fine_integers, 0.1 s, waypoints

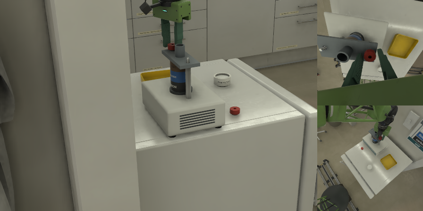R 976 -152 193, 0 0 -100, 15 -99 0, 39. Base. Camera 1713 962 627, -47 -78 -42, -84 54 -4
97590,-15172,19332,-31292,-2421,11,3875,0,0,0

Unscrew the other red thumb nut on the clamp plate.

97640,-15179,19016,-31301,-2482,-39,3875,-5,-16,3
